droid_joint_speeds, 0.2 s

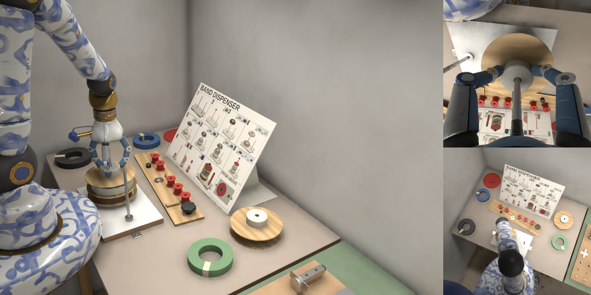R joints -22 9 13 135 -3 38 -27, 311 173 121, -2 -1 -100, 43 90 -2, 52, tips 0 -34 147, 30 17 146, -29 16 146. Torso joints 582. Base. Camera 55 -776 676, 50 74 -46, 84 -54 4

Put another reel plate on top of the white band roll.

[0.00, 0.02, 0.00, -0.01, -0.01, 0.00, 0.01, 0.62, 0.000, -0.020, 0.005, 0.020, 0.011, 0.005, -0.025, 0.011, 0.005, 0.000, 0.000, 0.000, 0.00]
